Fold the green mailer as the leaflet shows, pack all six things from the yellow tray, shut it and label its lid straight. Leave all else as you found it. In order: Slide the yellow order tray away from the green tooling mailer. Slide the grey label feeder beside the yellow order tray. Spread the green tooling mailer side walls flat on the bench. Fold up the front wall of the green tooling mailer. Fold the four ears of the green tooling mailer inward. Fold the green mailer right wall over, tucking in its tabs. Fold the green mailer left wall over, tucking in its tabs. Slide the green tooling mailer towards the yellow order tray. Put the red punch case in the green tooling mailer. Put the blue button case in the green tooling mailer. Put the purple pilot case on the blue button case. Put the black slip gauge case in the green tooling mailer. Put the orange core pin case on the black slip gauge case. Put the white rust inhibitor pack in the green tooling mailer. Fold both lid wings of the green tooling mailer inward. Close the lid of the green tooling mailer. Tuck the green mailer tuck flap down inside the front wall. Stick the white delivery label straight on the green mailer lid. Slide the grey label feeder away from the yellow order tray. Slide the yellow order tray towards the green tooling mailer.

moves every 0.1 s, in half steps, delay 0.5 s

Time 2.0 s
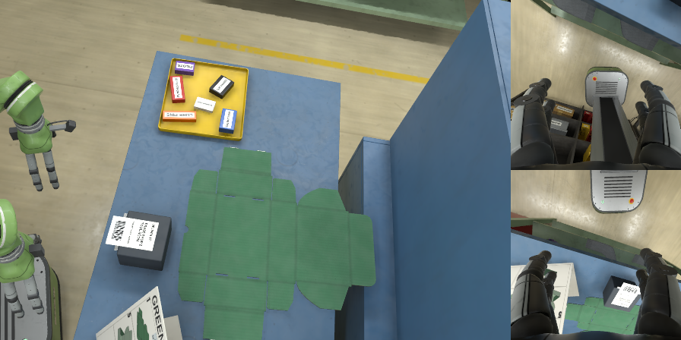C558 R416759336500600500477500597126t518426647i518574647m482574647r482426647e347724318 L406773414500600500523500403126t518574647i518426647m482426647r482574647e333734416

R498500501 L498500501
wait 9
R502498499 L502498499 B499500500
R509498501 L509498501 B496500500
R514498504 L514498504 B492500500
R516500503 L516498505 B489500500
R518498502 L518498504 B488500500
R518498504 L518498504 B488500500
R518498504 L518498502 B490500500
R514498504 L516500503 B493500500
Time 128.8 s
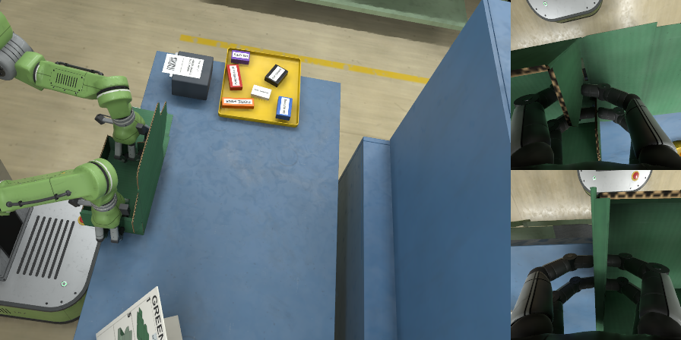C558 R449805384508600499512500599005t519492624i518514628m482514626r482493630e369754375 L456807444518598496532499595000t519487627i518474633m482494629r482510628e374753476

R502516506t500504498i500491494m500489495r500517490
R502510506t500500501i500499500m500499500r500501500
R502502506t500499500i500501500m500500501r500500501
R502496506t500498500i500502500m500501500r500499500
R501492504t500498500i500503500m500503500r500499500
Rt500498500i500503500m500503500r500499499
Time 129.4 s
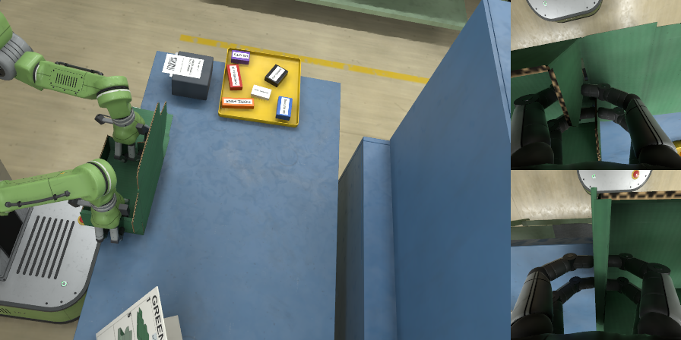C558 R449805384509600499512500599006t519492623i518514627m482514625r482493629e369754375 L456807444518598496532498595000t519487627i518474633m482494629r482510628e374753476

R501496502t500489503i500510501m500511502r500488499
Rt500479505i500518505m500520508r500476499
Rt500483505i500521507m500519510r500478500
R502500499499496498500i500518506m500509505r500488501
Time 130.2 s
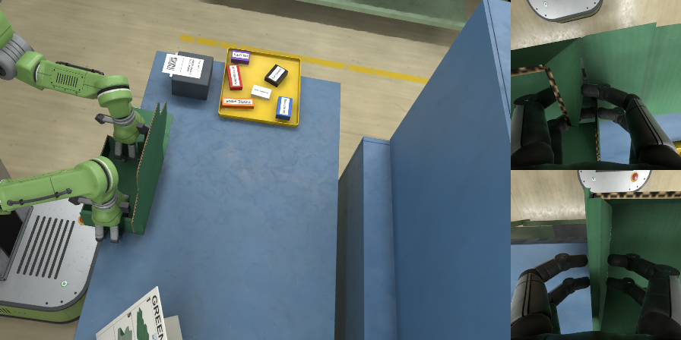C558 R449803385507600499512500599031t519479627i518526629m482526629r482479630e369754375 L456807445518598495531499595000t519487627i518474633m482494629r482510628e374753476

R509474497473434458500i500490496
R505476496469438458500i500492496
R502480499469444464500i500493497
R503486503472454474500i500493497
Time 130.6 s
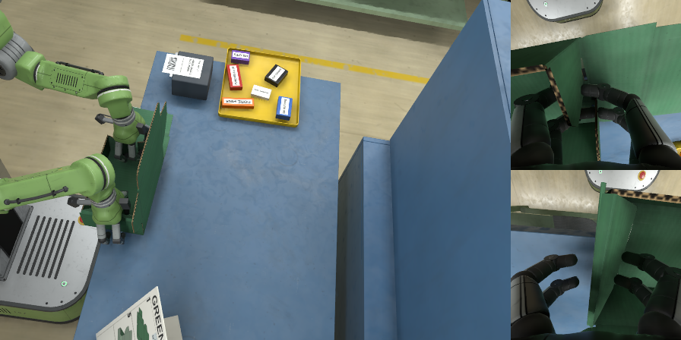C558 R451801385515599497496503600058t518469630i518543635m482534633r482467631e367754374 L456807445518598495531499595000t519487627i518474633m482494629r482510628e374753476

R504496505478464486500
R503506503484474497500i500493498
R503516501489484499500i500492498
R501526497494490500500
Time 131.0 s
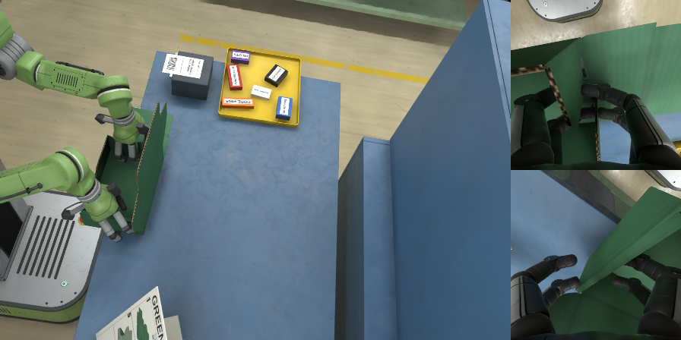C558 R454795384543590494456527585050t518468630i518535631m482532631r482468630e353752371 L456807445518598495531499595000t519487627i518474633m482494629r482510628e374753476

R501532497494492502500
R499534496492492503500i500494500
R498534494495494504500i500496501
R499526490r500500502
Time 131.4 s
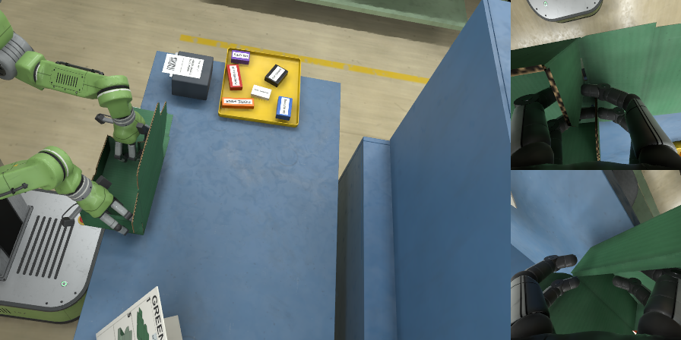C558 R455793386556583494439546565050t518468630i518534630m482532631r482468630e347751368 L456807445518598495531499595000t519487627i518474633m482494629r482510628e374753476

R498514488503504503500i500499502
R495504485509514503500i500500502r500500503
R496484482520528502500
R498472482529542505500i500501500
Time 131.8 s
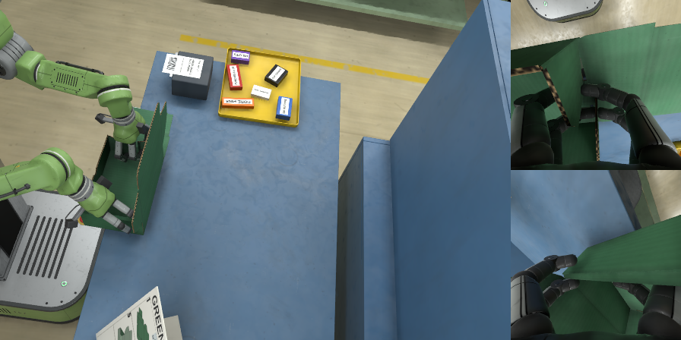C558 R455797387557582493436549558045t518468630i518529629m482532631r482468629e347751367 L456807445518598495531499595000t519487627i518474633m482494629r482510628e374753476

R499486485535556522500i500501500r500496502
R499512492537566540500r500493502
R494530496536572549500i500500499r500491503
R484546497534578552500r500489505
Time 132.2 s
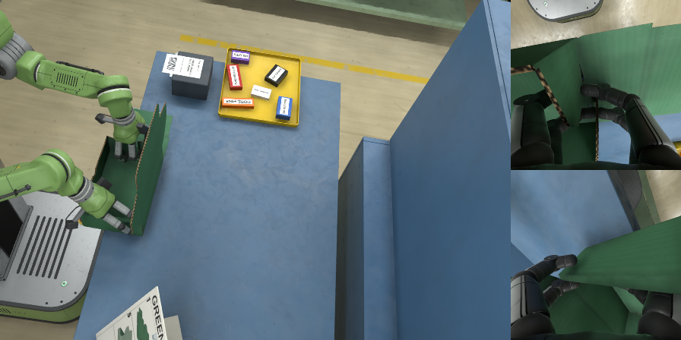C558 R455798386556582493437549560044t518468630i518529631m482532631r482470630e347751367 L456807445518598495531499595000t519487627i518473633m482494629r482509628e374753476

R475554494529576547500r500484508
R463564491522568541500i500501500r500481512
R463566491517544530500r500479514
R503502495500500500500r500476518 L503500495500500500500
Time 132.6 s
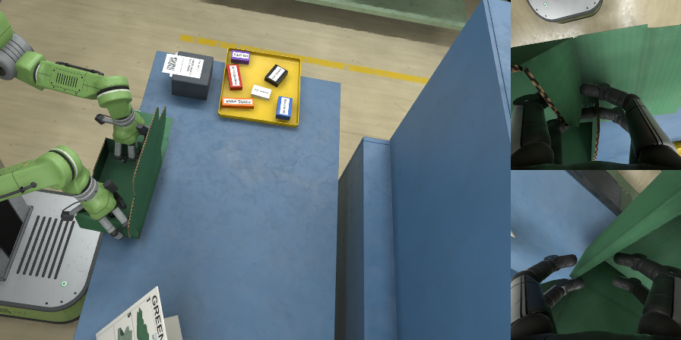C558 R455794385543590494459526588047t518468630i518531632m482532631r482475628e355752371 L456807444518598495532499595000t520487627i518473633m482494629r482509628e374753476

R503502497499496498500t500503500r500472520
Rt501505499r500472516
Rr500473512
Rt500508497r500472511 L501504502
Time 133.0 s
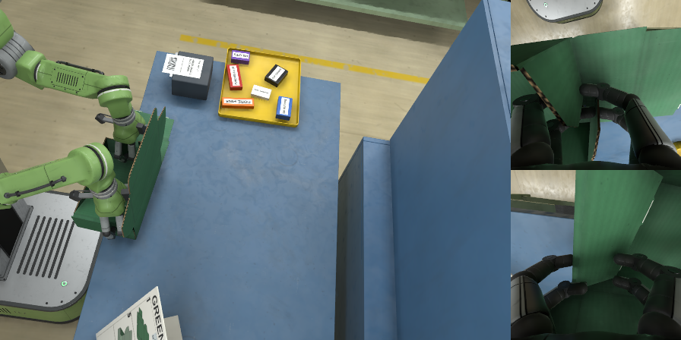C558 R454794385517598495503505600049t518466631i518531630m482532631r482481617e371753375 L456807445517598495532499595000t520486627i518472633m482493630r482509628e374752476

Rt500509497r500471511
R494510496t500510496r500470510 L500502500
R490496495t500511496r500469510
R479484494506508500500t499512495r500469508 L500500500
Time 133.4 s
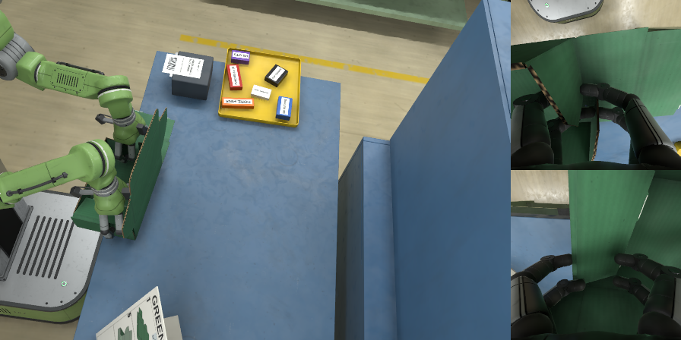C558 R454793385517598493505506600053t518464632i518532631m482532631r482477625e371753375 L456807444517598495533500595000t520486628i518473634m482493630r482509628e374753476

R463476496506514494500t499512495r500474505
R454474496506520485500t499507496r500498499 L499498503
R453478497503520484500t500501500r500516496
R463488498502514489500t500495503r500519496
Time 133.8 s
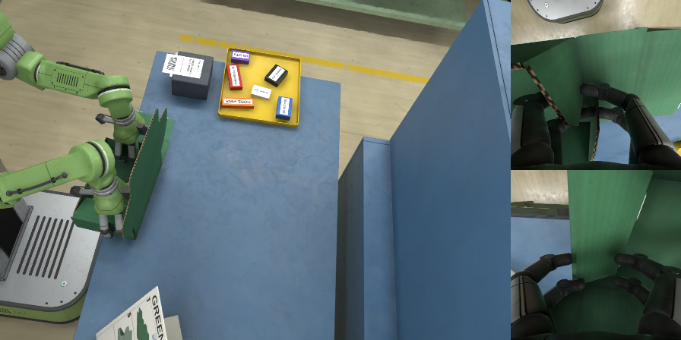C558 R454792385517598493505506600053t519463633i518532631m482532631r482476627e371753375 L456807444517598495533499595000t520486628i518473634m482493630r482509629e374753476

Rt500493503r500513497
R497500499 L500502500
hold
Rt500498502i500498501m500498501r500503501
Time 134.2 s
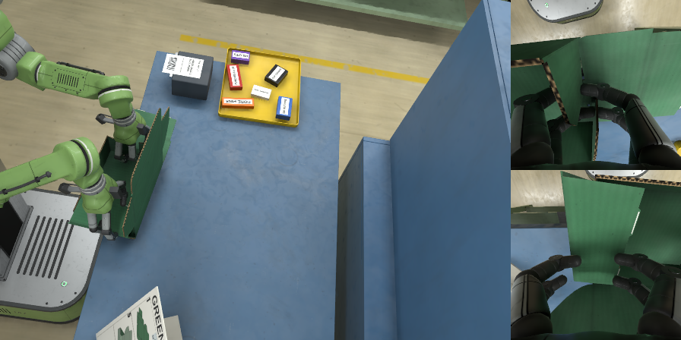C558 R448787384522597495513502599041t518475627i518532631m482532631r482448635e363752373 L456806444517598495533499594000t520486628i518473634m482493630r482508628e374753476

Rt500504505i500492504m500492504r500504504
Rr500501504
Ri500494504m500484494r500498504
Rt500501502i500500504m500484493r500495504
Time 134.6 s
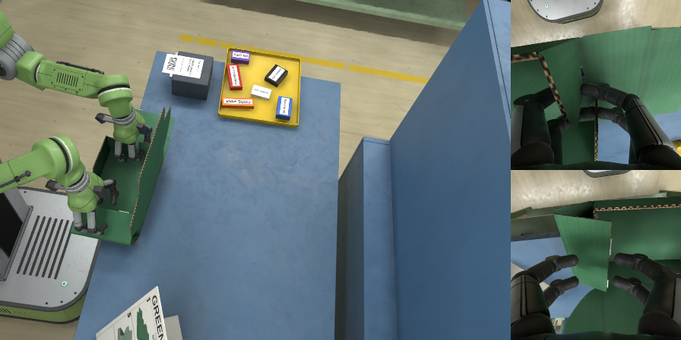C558 R443785384527596495519500598047t518469630i518532631m482532631r482467631e356752372 L456806444517598495532499595000t520486628i518473634m482494630r482508628e374753476

Ri500502504m500485492r500495504
Ri500504504m500486491r500495503
R498500501t500500501i500505504m500487490r500495503
Rt500500501i500505504m500488490r500494503
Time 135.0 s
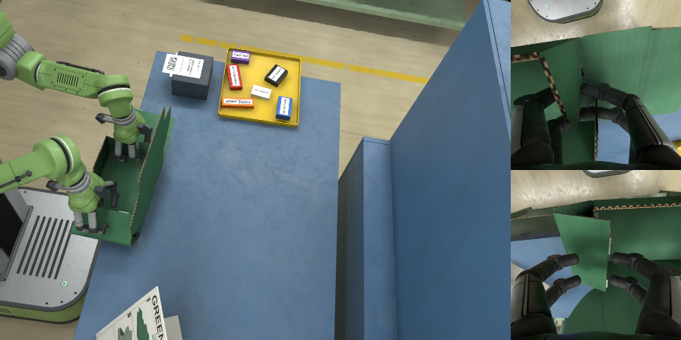C558 R444785384527596495519500598039t518471634i518527634m482526634r482470634e357752372 L456806444517598495533499595000t520486628i518473634m482494630r482508628e374753476

Rt500499501i500505503m500489489r500494503
Rt500499501i500506503m500490490r500494503
Ri500506503m500491491r500494502
Rt500499501i500506503m500492493r500494502
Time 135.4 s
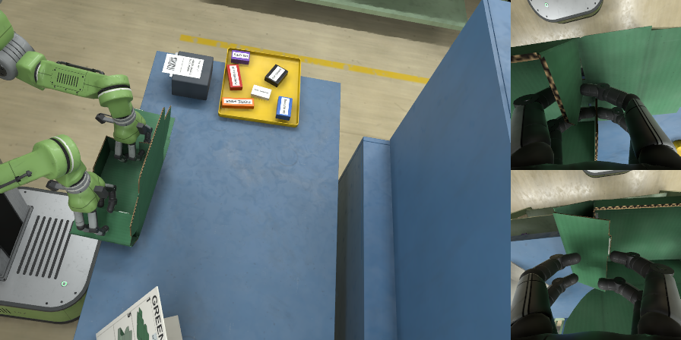C558 R444785384526596495519500598039t518472636i518528639m482508625r482464639e357752372 L456806444517598495532499595000t520486628i518473634m482494630r482508628e374753476

Ri500504502m500492493r500494502
Rm500492493r500494502
Rm500493492r500494501
Rm500495495r500493501
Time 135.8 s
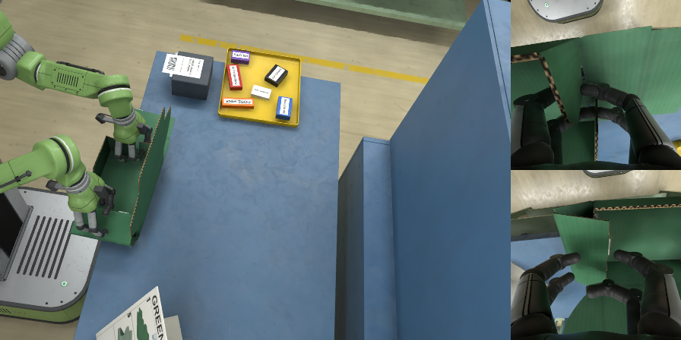C558 R444785384526596495519500598047t518472638i518534644m482493611r482456643e356752372 L456806444517598495532499595000t520486628i518473634m482494630r482508628e374753476

Rm500497497r500493501
Rt501501500
Rr500497500
Rr500499500
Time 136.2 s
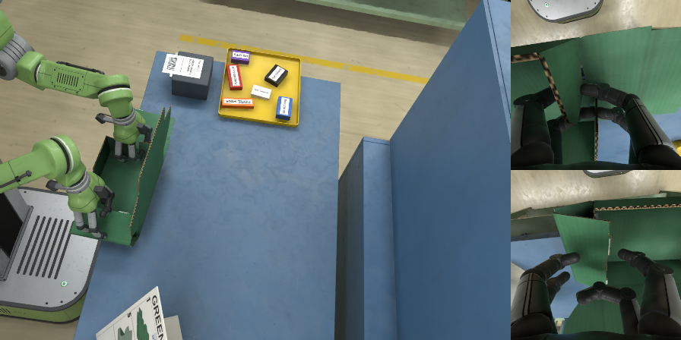C558 R444785384526596495519500598054t518471639i518541646m482484603r482448645e356752372 L456806444517598495532499595000t520486628i518473634m482494630r482508628e374753476

R501498496504500499500
R509492482522494501500
R513490464539488504500
R516502448550486504500
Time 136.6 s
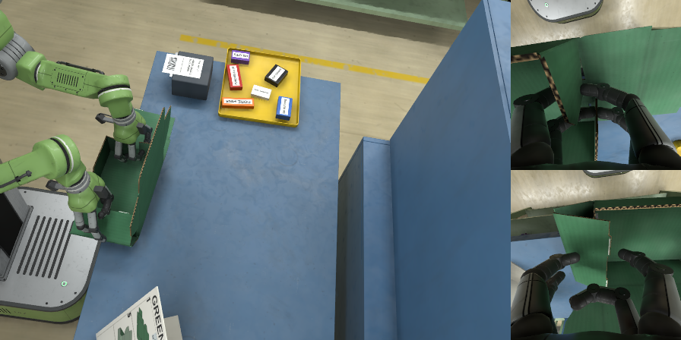C558 R444785384526596495519500598053t518471639i518541647m482479598r482440647e356752372 L456806444517598495532499595000t520486628i518473634m482494630r482508628e374753476

R511520444551486502500
R506534460544490498500
R501538485530494494500
R501524510511498494500
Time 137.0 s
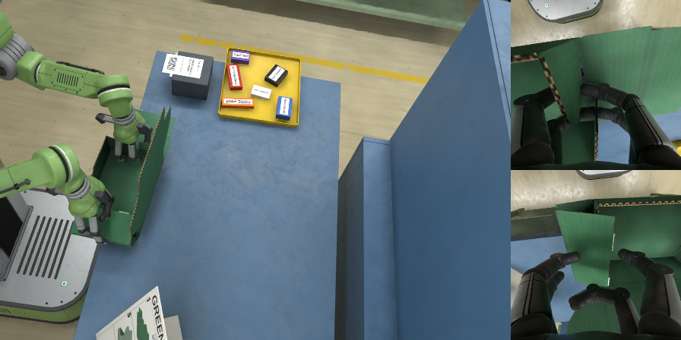C558 R445784381526597505516490598053t519472639i518541647m482479597r482439647e357752373 L456806444517598495533499595000t520486628i518473634m482494630r482508628e374753476

R502508531494502496500t499502497
R503498547484504497500t499502497
R505496553476506498500
R507502551471508501500
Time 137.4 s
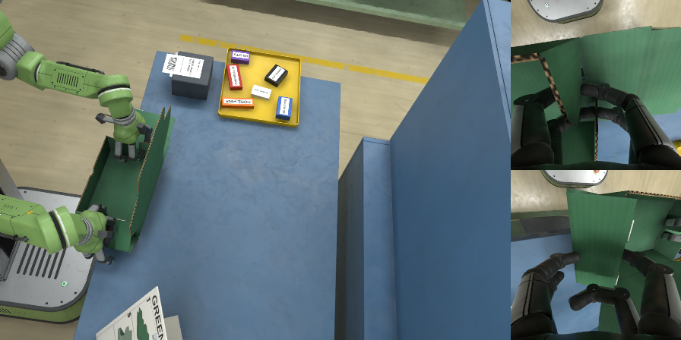C558 R447789373522589540508457590053t519472639i518541647m482478597r482439647e364753377 L456806444517598495532499595000t520486628i518473634m482494630r482508628e374753476

R507512546467508503500t500501500r500503501
R501524534463510496500r500505502
R494532521463512489500r500503501
R489534510470512485500r500500499
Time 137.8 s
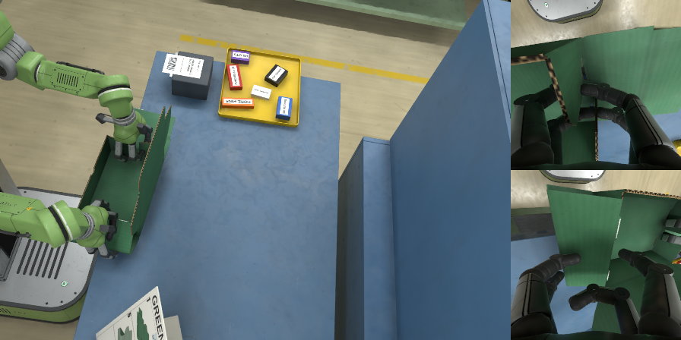C558 R448790379525590535507462592052t518473635i518541647m482478597r482438646e361753378 L456806444517598495533499595000t519486628i518473634m482494630r482509628e374753476

R484534503478510486500t500503503r500498499
R484530503490506491500
Rr500499500
Rt500502501
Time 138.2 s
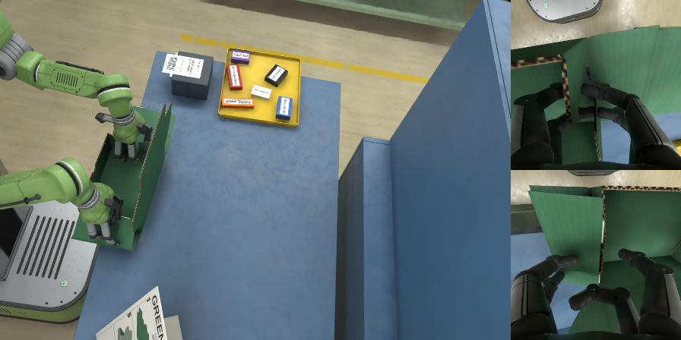C558 R449791385529595508513488598055t518470631i518541647m482478597r482440647e359753374 L456806444517598495533499594000t519487628i518473634m482494630r482509629e374753476

Rt500501499
Rt500501498
R499500498
Rt500501498
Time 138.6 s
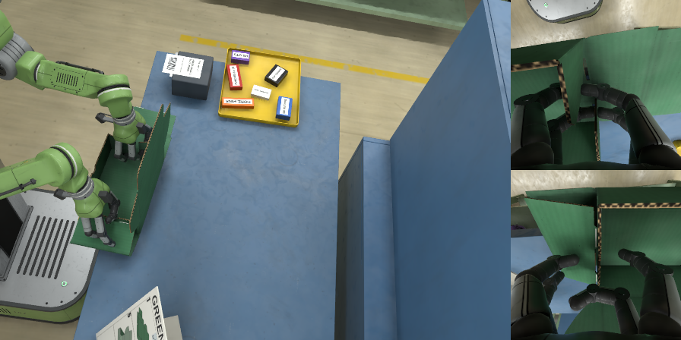C558 R447795385535593493517501599053t518472633i518541647m482478597r482439647e353752370 L456806444517598495533499594000t519487628i518473634m482494630r482509629e374753476

Ri500508500
Rt500501498i500515500
Ri500516499
Rt500501498i500513499
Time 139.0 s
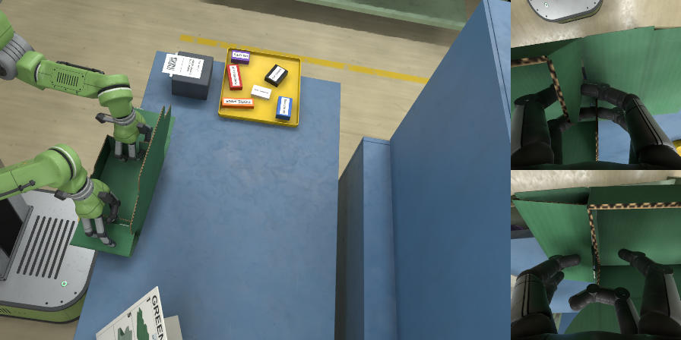C558 R448796385537593493517500599052t518473632i518541647m482478597r482439647e352752370 L456806444517598495533499595000t519487628i518473634m482494630r482509629e374753476

Rt500501498i500510500
Ri500507500
Rt500501498i500507500
Ri500507500
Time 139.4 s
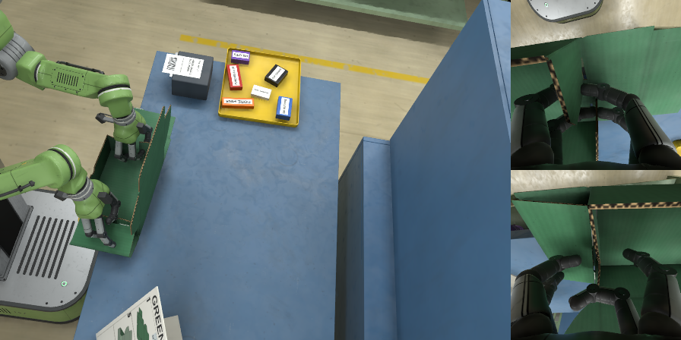C558 R448796385537593493517500598060t518474630i518551647m482478597r482439647e351752370 L456806444517598495533499595000t519487628i518473634m482494630r482509629e374753476

Rt500501498i500507499
Ri500507499
Ri500507499
Ri500507499
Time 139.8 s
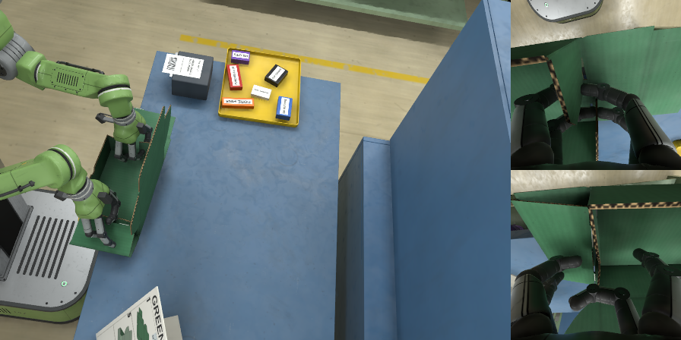C558 R448796384537593493517500598072t518475627i518563646m482478597r482439647e351752370 L456806444517598495533499595000t519487628i518473634m482494630r482509629e374753476

Ri500507498
R498498501t500496506i500493501m500508514r500512498
R497486499501500508500t500484518i500466502m500551546r500516500
R497474499503500516500t500469520i500473502m500568546r500508500
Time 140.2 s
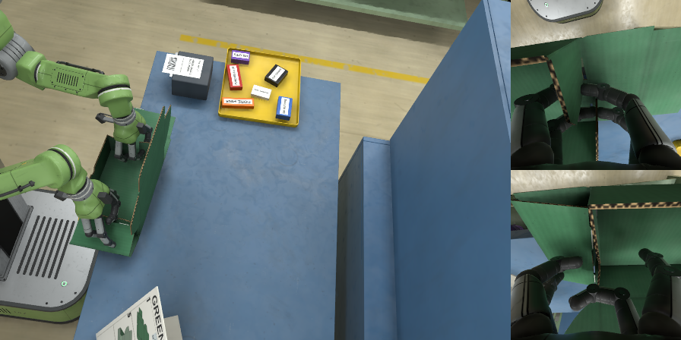C558 R448796384537593493517500598080t518476625i518572646m482478597r482439647e351752370 L456806444517598495533499595000t519487628i518473634m482494630r482509629e374753476

R499472496505500520500t501465513i500490500m500567529r500495501
R496478495504500524500t502475503i500506499m500548508r500490500
R500490494503500522500t502490500m500534498r500492500
R501504491504500518500t500494500m500513499
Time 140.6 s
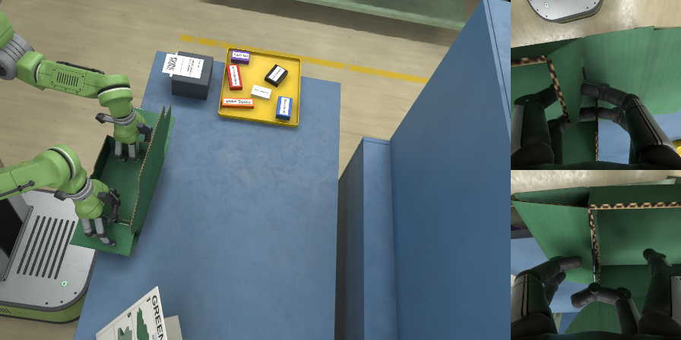C558 R447795385536593493517500598083t518474629i518573646m482482606r482446646e351752370 L456806444517598495533499595000t519487628i518473634m482494630r482509629e374753476

R501514489503500516500t499503500i500501500m500501500
R499514490503500516500t499506500m500494501
R499520492502500512500m500495501
R500524494501500508500t500504500
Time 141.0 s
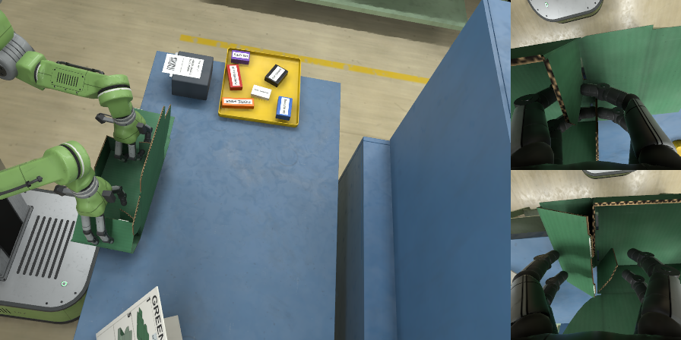C558 R447790384522597496517500598103t519437647i518556647m482554647r482444647e359752373 L456806444517598495532499595000t519486628i518473634m482494630r482509629e374753476

R499530496
R499534496t500506501
R497528497502500499500t500507501r500502501
R496518495t500509501r500504501
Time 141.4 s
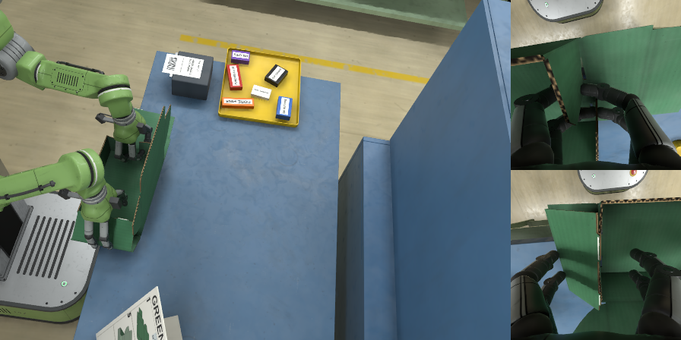C558 R446793382511599498517500599103t518439646i518558646m482560646r482442647e366752374 L456806444517598495532499595000t519486628i518473634m482494630r482509629e374753476

R496508495t500510501
R497504492t500510502r500505501
R496502489t500509501
R494502483t500508501
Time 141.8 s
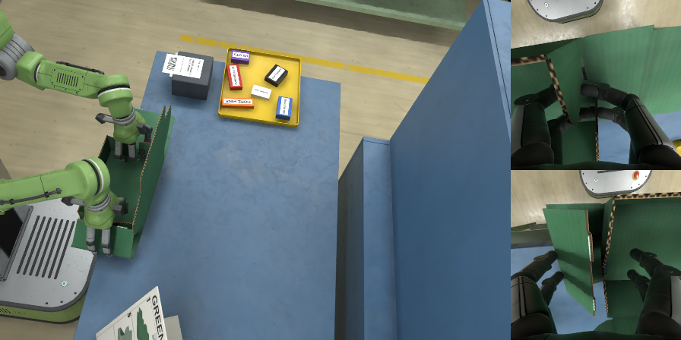C558 R446799380508600497517501599105t518437646i518558646m482559647r482439646e367753374 L456806444517598495532499595000t519486628i518473634m482494630r482509629e374753476

R495502485r500499500
R497502492
Rt500500501
Rt500499500
